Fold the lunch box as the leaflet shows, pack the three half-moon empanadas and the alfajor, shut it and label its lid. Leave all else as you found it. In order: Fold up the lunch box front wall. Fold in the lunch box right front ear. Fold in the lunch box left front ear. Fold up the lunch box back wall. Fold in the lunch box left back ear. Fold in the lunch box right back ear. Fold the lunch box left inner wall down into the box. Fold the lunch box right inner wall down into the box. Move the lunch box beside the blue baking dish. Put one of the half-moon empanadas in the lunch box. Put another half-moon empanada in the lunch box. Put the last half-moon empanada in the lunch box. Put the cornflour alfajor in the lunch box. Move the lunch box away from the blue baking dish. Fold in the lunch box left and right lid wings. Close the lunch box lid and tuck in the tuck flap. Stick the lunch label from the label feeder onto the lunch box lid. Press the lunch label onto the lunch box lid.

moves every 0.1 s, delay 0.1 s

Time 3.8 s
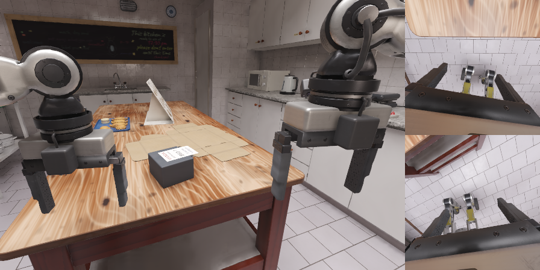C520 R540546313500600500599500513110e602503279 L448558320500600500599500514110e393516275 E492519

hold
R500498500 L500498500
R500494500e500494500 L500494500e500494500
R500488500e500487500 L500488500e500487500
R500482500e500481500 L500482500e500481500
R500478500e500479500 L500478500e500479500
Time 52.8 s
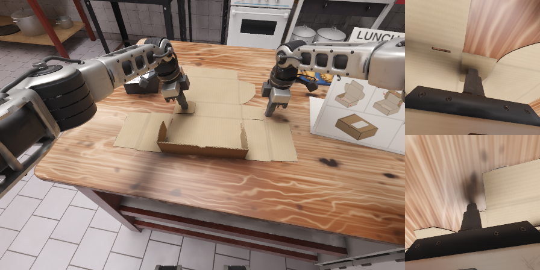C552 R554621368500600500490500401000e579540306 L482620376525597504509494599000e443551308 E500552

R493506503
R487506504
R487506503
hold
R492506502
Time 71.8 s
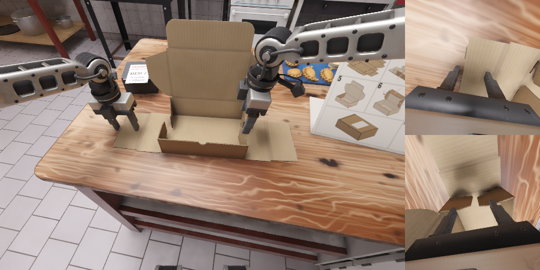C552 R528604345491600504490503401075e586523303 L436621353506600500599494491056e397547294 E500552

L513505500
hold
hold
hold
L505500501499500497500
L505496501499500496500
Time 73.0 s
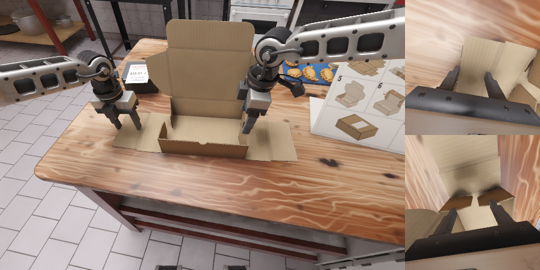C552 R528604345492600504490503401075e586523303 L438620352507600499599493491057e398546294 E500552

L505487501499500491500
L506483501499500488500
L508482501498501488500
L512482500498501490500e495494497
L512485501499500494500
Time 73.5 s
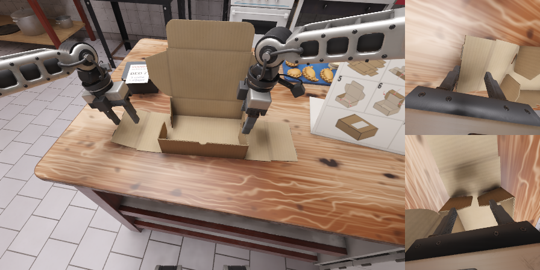C552 R528604345492600504490503401075e586523303 L440612352523597498597477491057e394545292 E500552

L499499502500500500500
L485514503500500504500
L484526503500500504500
L493530502
L505521501499501499500
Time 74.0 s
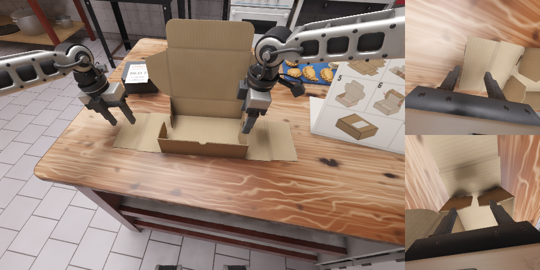C552 R528604345491600504490503401075e586523303 L436616352520598498597479491056e393545291 E500552

L512506501499500497500
L511491501500500493500
L507484501499500488500
L505481501498500485500
L508482501497500483500
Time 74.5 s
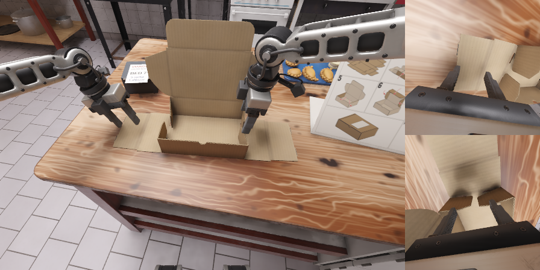C552 R528604345491600504490503401075e586523303 L440614352533594497594467491056e393547290 E500552

L511484501498500484500
L512487501499500488500
L513491501499500494500
L513495501499500500484
L509501501500500506500
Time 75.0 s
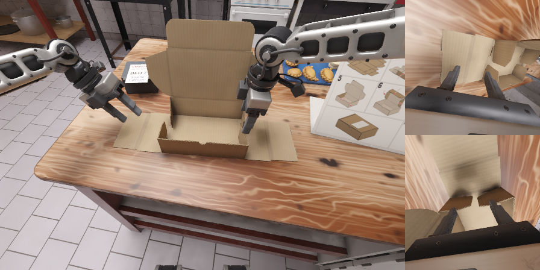C552 R528604345491600504490503401075e586523303 L445606352552585495585448492056e391548288 E500552

L502507501501500510464
L495506503501500509500
L491503503500500507500
L493502503500500505500
hold
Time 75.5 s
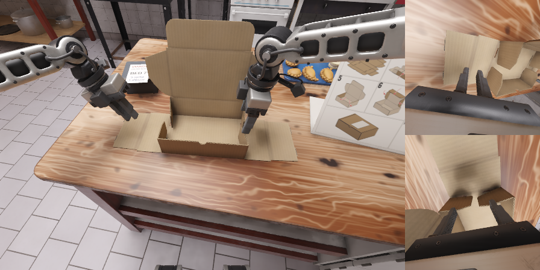C552 R528604345491600504490503401075e586523303 L444608352540592496591460491018e392546290 E500552

hold
L501502502499500500482
hold
hold
hold
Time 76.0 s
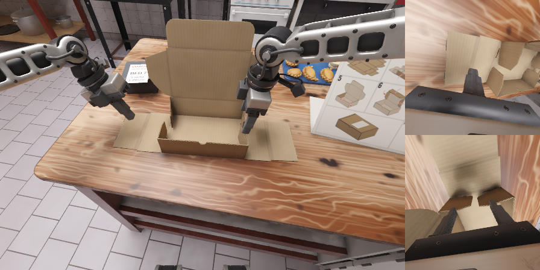C552 R528604345491600504490503401075e586523303 L444608352539592496592461491000e392546290 E500552

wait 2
L501500502500500501500
L506489501501500507500
L512477500501500513500e507479511
L518474500501500517500
L521476500501500518500
L525480500501500519500
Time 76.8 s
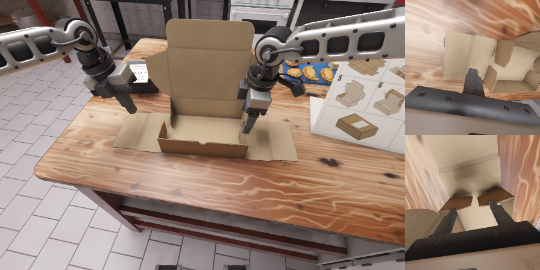C552 R528604345491600504490503401075e586523303 L448599351524597498597476491000e395539294 E500552

L528483500501500519500
L531487499501500519500
L532490499501500519500
L533494499502500519500
L530498499502500517500
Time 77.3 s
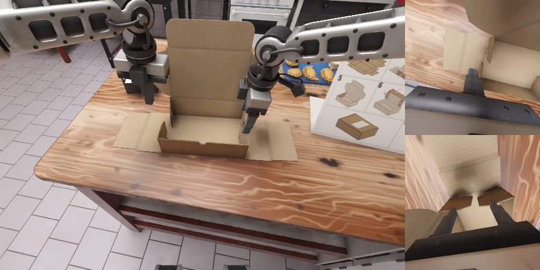C552 R528604345492600504490503401075e586523303 L463590350489599501599511491000e414530305 E500552

L519501500501500511500
hold
hold
hold
hold
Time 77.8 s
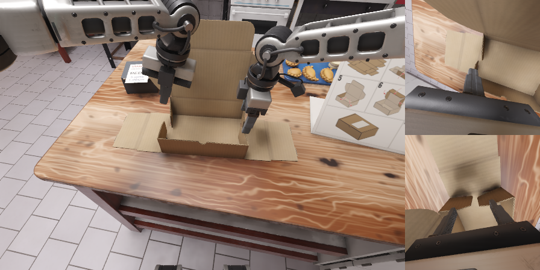C552 R528604345492600504490503401075e586523303 L471589349472596503596528491000e427528309 E500552

hold
L482504504499500494540
L464505506498500489540
L454506506498500487540
L456506506498500488522
L456505506498500488500
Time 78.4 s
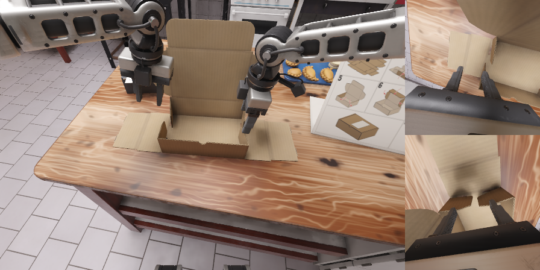C552 R528604345492600504490503401075e587523303 L459590350485599502598515491043e412529304 E500552

L457507506498500488500
L462517506499500489500
L470528505499500491500
L482539504
L494546503
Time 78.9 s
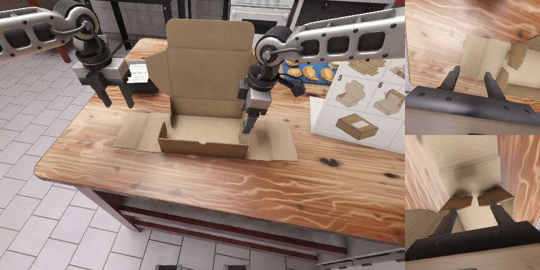C552 R528604345492600504490503401075e586523303 L438597352506600500599494490056e395535294 E500552

L500549502500500500500
L501547501e506517502
L500536501
L502522502
L508510502
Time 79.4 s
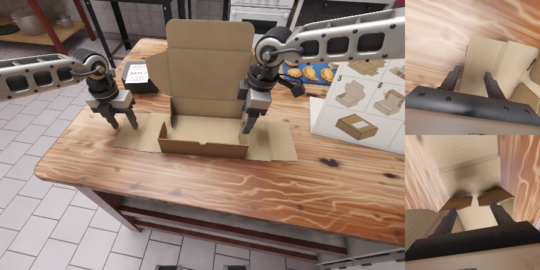C552 R528604345492600504490503401075e586523303 L436620352507600500599493491056e397545294 E500552

L513506501
L514506500
hold
hold
L507505500
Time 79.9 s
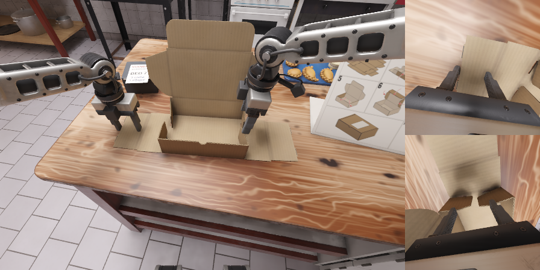C552 R528604345492600504490503401075e586523303 L438621352504600500600496491057e398545295 E500552

L507500501499500496500
L507495501499500495500
L507489501499500493500
L508485501499501490500
L509482501498501488500
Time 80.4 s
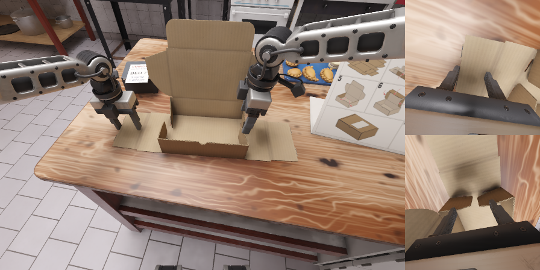C552 R528604345492600504490503401075e587523303 L439619352509600499599491491057e397545294 E500552

L511480501498500487500
L514481500499500489500
L515484500499501492500
L512491500
L509497501
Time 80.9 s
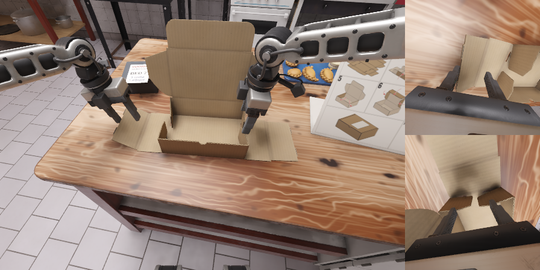C552 R528604345492600504490503401075e587523303 L441609352525597498596475491057e393543292 E500552

hold
hold
L492509502500500502500
L481518503500500505500
L482527503500500504500
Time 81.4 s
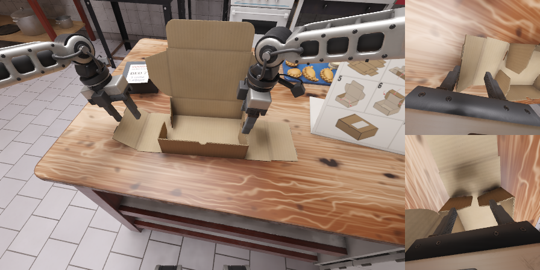C552 R528604345491600504490503401075e586523303 L441609352524597498597476491056e393543292 E500552

L492530503
L505521501
L513505501499500498500
L511491501499500493500
L506484501499500488500
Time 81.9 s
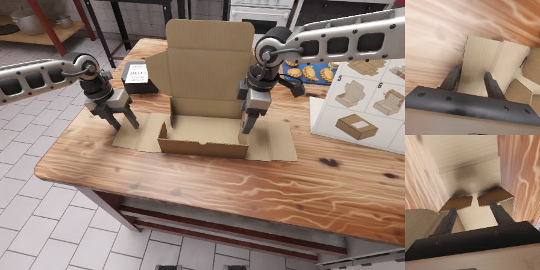C552 R528604345491600504490503401075e586523303 L438619352522598498597478491056e395547292 E500552

L509481501498500484500
L511481501498500482500
L514483501498500483500
L514486500498500487500
L516490500499501493500
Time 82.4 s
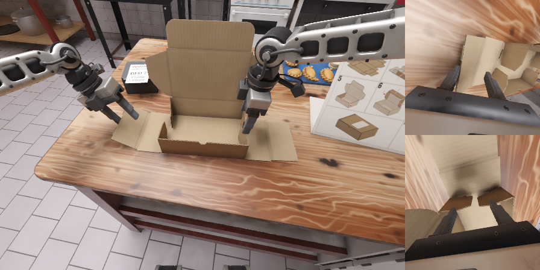C552 R528604345492600504490503401075e586523303 L442610352546588496588453492056e391547288 E500552

L515495500500500499484
L510501501500500505500e503493505
L504506501500500509477
L498506502500500509500
L495504502500501507482
